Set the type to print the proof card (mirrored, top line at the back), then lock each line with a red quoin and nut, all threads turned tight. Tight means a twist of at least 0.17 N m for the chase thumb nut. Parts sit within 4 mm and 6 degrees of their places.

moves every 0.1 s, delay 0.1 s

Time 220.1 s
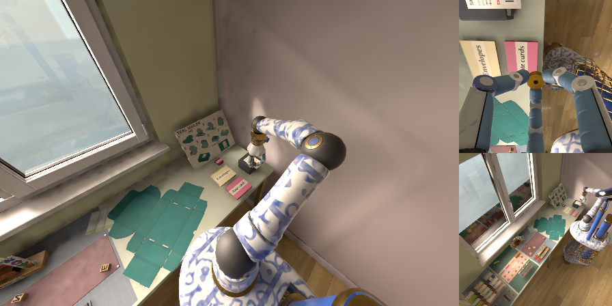C544 R533660389500600500526500403018t500483646i515509646m486508645e555568316 E454544

B501522500
B502525500
B502528500
B502532500
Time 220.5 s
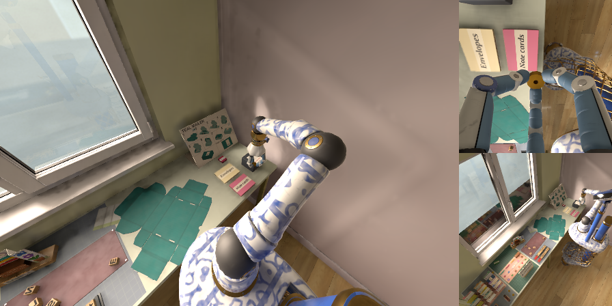C544 R533660389500600500526500403018t500483646i515509646m486508645e555568316 E454544

B502535499
B502538499
B502540500
B502543500
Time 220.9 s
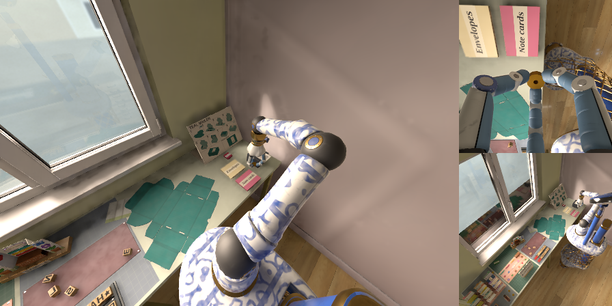C544 R533660389500600500526500403018t500483646i515509646m486508645e555568316 E454544

Rt501511495i484490491m512494494 B503546500
B503548499
B503550499
B503553500
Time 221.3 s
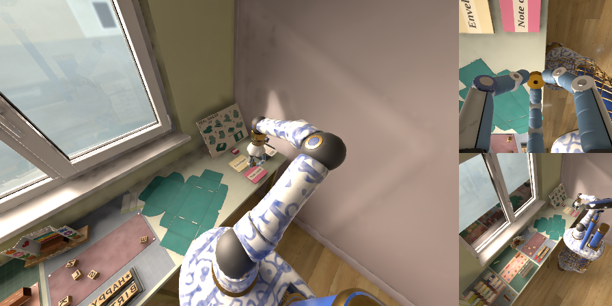C544 R533660389500600500526500403019t500483646i515509646m486508645e555568316 E454544

B503555500
B503556500
B503558499
B504560499
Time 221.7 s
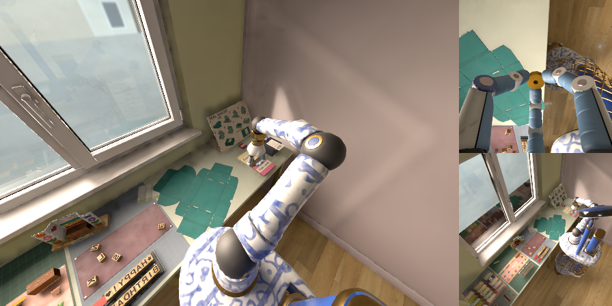C544 R533660389500600500526500403019t500483646i515509646m486508645e555568316 E454544

B504561500
B504562500
B503563500
B503563499
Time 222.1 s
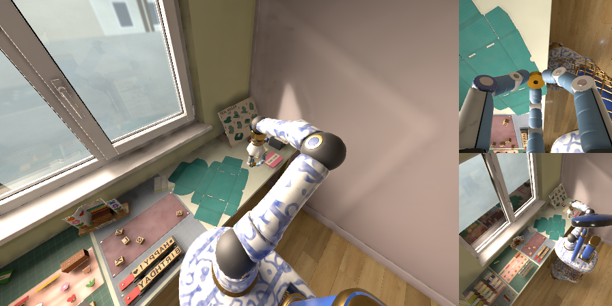C544 R533660389500600500526500403019t500483646i515509646m486508645e555568316 E454544

Rt501510495i483490490 B504564499
B504564499
B504565500
B504565500
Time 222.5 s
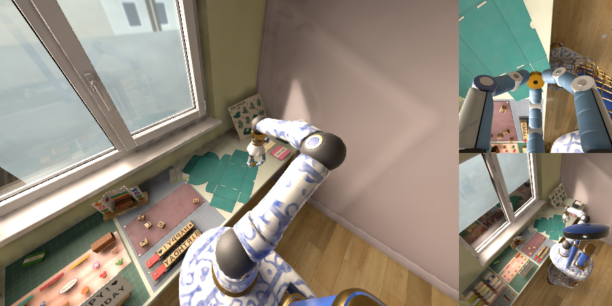C544 R533660389500600500526500403019t500482646i515509646m486508645e555568316 E454544

B504564500
B503563499
B503563499
B504563500
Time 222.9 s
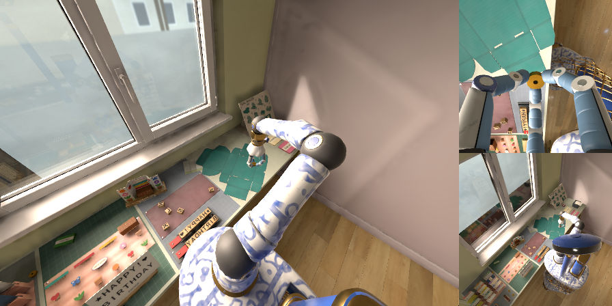C544 R533660389500600500526500403019t500482646i515509646m486508645e555568316 E454544

B504562500
B503560500
B503558499
B503557499
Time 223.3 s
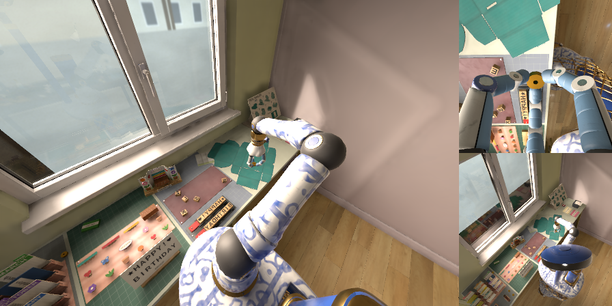C544 R533660389500600500526500403019t500482646i515509646m486508645e555568316 E454544

B503555500
B503553500
B503551500
B503549499
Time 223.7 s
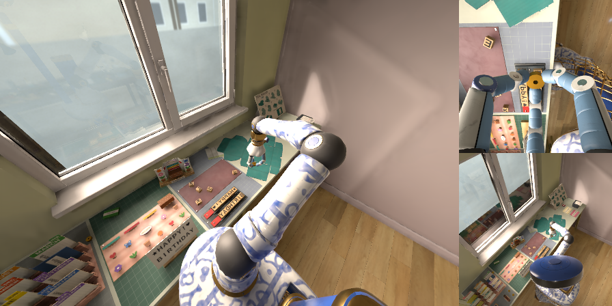C544 R533660389500600500526500403019t500482646i515509646m486508645e555568316 E454544

B503547499
B503544500
B502541500
B502538500
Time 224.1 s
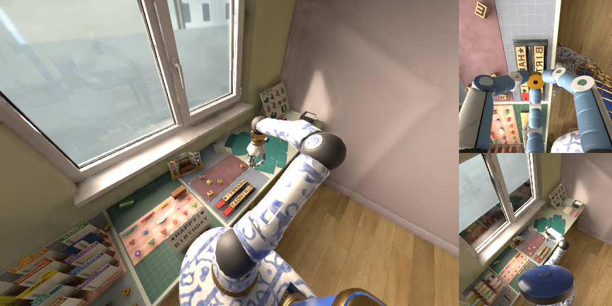C544 R533660389500600500526500403019t500482646i515509646m486508645e555568316 E454544

B502536500
B502533500
B502529499
Rt501511495i484489490m512495494 B502526499
